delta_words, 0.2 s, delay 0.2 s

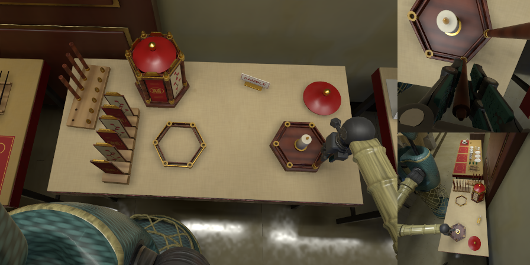R 442 1074 308, 1 100 1, 99 -1 -13, 16. Base. Camera 1252, -1 94 34, 100 1 0

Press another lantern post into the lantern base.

R right 1 down 11 near 1 tipaway 0 close 16 B500500500
